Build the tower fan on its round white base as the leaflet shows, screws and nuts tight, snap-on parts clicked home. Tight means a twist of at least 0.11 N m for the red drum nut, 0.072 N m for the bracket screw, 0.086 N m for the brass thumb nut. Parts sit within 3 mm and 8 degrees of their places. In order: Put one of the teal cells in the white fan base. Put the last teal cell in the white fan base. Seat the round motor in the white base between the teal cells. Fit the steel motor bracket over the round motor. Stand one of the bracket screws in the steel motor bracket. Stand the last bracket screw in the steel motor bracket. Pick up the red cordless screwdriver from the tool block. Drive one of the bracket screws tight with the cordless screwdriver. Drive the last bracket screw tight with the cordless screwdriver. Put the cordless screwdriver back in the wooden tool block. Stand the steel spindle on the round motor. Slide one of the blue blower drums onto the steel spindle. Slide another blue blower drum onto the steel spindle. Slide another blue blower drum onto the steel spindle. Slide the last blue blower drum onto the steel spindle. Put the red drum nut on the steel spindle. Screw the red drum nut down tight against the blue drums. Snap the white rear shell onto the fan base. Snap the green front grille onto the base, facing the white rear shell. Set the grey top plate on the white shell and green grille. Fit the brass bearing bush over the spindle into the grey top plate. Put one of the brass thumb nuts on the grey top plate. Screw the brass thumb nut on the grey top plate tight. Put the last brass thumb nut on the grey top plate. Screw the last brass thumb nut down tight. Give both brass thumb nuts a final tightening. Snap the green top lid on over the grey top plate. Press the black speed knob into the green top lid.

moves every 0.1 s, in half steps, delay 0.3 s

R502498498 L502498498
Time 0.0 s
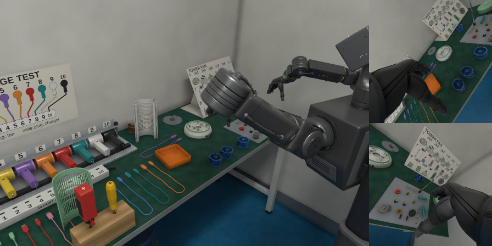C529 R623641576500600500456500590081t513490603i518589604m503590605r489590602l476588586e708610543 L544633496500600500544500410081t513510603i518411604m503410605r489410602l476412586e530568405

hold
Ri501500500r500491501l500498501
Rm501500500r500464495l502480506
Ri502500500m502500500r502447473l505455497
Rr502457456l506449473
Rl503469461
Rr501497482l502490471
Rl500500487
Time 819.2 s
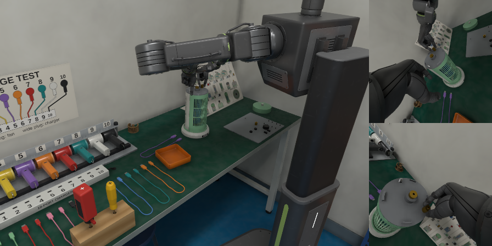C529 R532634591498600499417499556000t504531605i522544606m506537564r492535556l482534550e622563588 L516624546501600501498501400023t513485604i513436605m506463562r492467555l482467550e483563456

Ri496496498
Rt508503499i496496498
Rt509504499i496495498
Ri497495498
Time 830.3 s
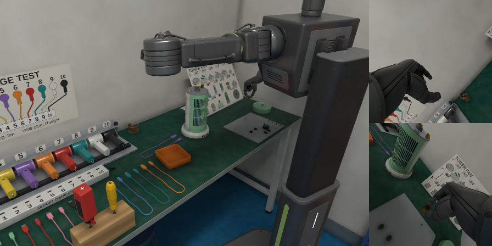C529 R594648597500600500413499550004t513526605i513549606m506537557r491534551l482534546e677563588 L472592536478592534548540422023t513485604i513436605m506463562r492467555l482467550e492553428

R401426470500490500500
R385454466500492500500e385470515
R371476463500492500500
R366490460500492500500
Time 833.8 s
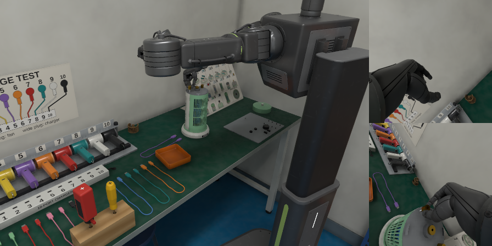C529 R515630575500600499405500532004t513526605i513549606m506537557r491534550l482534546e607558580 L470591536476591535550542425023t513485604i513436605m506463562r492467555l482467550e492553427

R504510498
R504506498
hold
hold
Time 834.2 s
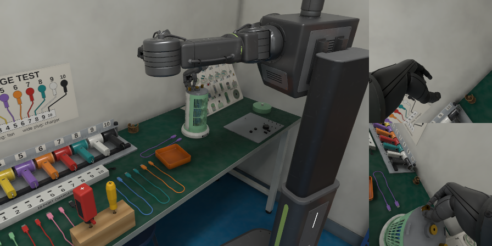C529 R515632576501600499405501532004t513526605i513549606m506537557r491534550l482534546e607560580 L470591536476591535550542425023t513485604i513436605m506463562r492467555l482467550e492553427

hold
hold
Rt500499500i500501500m500500502r500500501l500500501
Rt500495500i500505500r500500502l500500502
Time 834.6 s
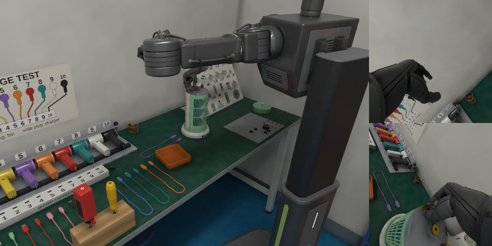C529 R515633576501600499405501532004t513526605i513549606m506537557r491534550l482534546e607560580 L470591536476591535550542425023t513485604i513436605m506463562r492467555l482467550e492553427

Rt497496500i502504500m500500503r500500503
Rt493498500i506501500l500500502
Rt490503500i510497500m500500502r500500502
Rt490505500i509495500l501500501
Rt496506500i505494500m500500502r500500501l501500501
Rt501507500i499494499r500500501
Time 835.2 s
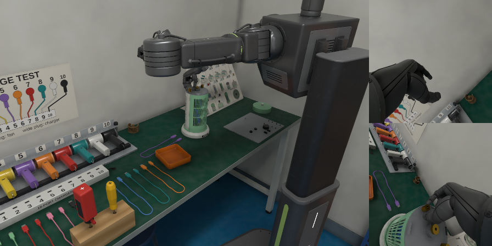C529 R515633576501600499405501532010t508522605i518552606m506537560r491534553l482534548e607560580 L470591536476591535550542425023t513485604i513436605m506463562r492467555l482467550e492553427

Rt506508499i496492498r500500501
Rt506507499i495493498l500500501
Rt505503500i496495499r500500501
Rt505502500
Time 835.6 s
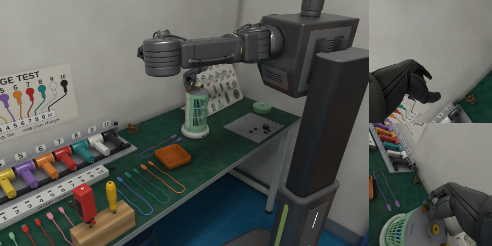C529 R515633576501600499405501532000t503530605i524546606m506537562r491534555l482534549e607560580 L470591536476591535550542425023t513485604i513436605m506463562r492467555l482467550e492553427

Rt506502500i496495498
Rt507502499i496495497
Rt507502499i495495498m500501501
Rt507503498
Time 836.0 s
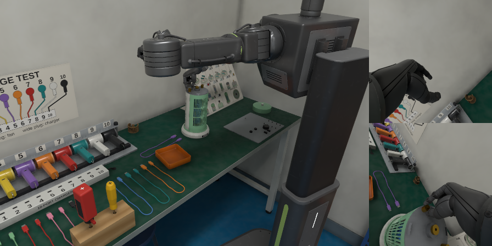C529 R515633576501600499405501532000t505531605i521546606m506537562r491534556l482534550e607560580 L470591536476591535550542425023t513485604i513436605m506463562r492467555l482467550e492553427

Rt507504499i497494498
hold
Rt505506499
Rt503497500i499502500
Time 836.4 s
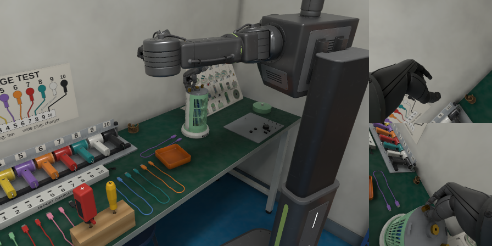C529 R515633576501600499405501532003t509528604i516549607m506537563r491534556l482534550e607560580 L470591536476591535550542425023t513485604i513436605m506463562r492467555l482467550e492553427

Rt503495500i499505500
Rt501495500
Rt495497500i504502500
Rt490501500i509499500
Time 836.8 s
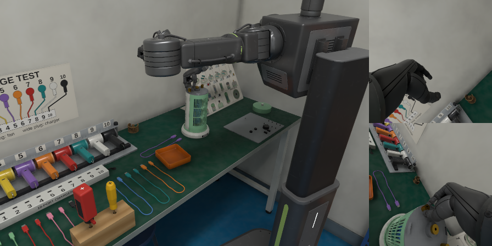C529 R515633576501600499405501532006t513526605i514550606m506538563r491534556l482534550e607560580 L470591536476591535550542425023t513485604i513436605m506463562r492467555l482467550e492553427

Rt489505500i511495500
Rt492506499i507494499r500500501
Rt498507500i501494499
Rt504507499i497493498
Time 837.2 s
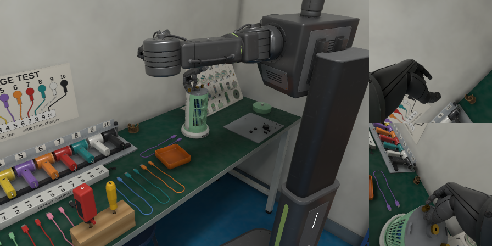C529 R515633576501600499405501532010t507523605i520552606m506538563r491534556l482534550e607560580 L470591536476591535550542425023t513485604i513436605m506463562r492467555l482467550e492553427

Rt506508499i495492498
Rt506504500i496494499
Rt505502500
Rt506502499i497495498
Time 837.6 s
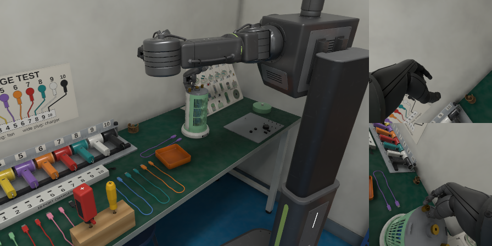C529 R515633576501600499405501532000t504531605i523546606m506538563r491534557l482534550e607560580 L470591536476591535550542425023t513485604i513436605m506463562r492467555l482467550e492553427

Rt506502499i496495498
Rt507503499i496495498
Rt507503499i495495498
Rt507504498
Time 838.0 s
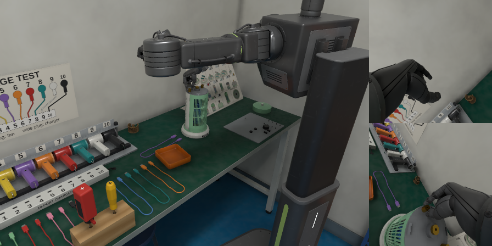C529 R515633575501600499405501532000t506530604i521547606m506538563r491534557l482534550e607560580 L470591536476591535550542425023t513485604i513436605m506463562r492467555l482467550e492553427

Rt507505498i497494497
hold
Rt503498500i499501499
Rt502496500i499504500
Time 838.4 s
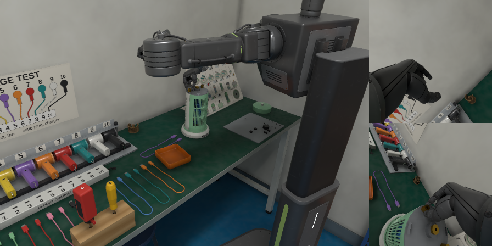C529 R515633576501600499405501532003t511527604i515549606m506538563r491534557l482534550e607560580 L470591536476591535550542425023t513485604i513436605m506463562r492467555l482467550e492553427

Rt501495500i499505500
Rt497497500i502503500
Rt492500500i507500500
Rt489504500i511496500
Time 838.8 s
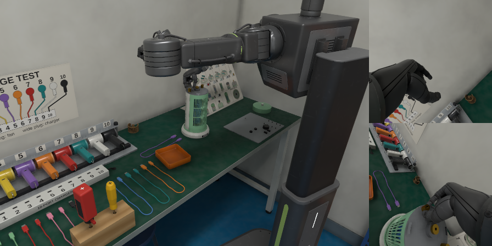C529 R515633576501600499405501532008t514524604i513551606m506538563r491534557l482534550e607560580 L470591536476591535550542425023t513485604i513436605m506463562r492467555l482467550e492553427

Rt490505500i509495500
Rt496506500i504494500
Rt502507500i498493499
Rt506508499i495492498
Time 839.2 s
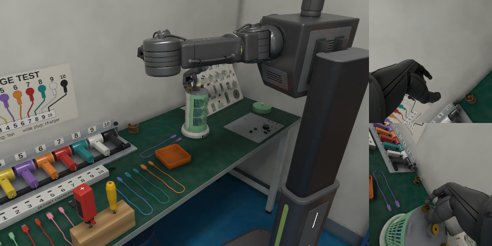C529 R515633576501600499405501532009t506523604i520552606m506538563r491534557l482534550e607560580 L470591536476591535550542425023t513485604i513436605m506463562r492467555l482467550e492553427

Rt507505500
hold
Ri497495499
Rt505503499i496495498
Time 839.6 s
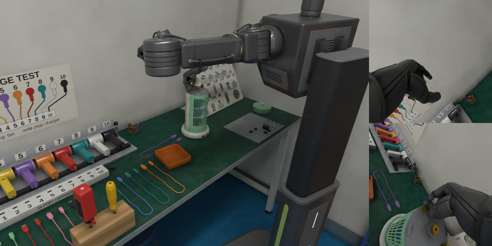C529 R515633575501600499405501532000t505531604i522546606m506538563r491534557l482534550e607560580 L470591536476591535550542425023t513485604i513436605m506463562r492467555l482467550e492553427

Rt506503499
Rt507503498i496495497
Rt507504499i496495498
Rt507505499i496494498
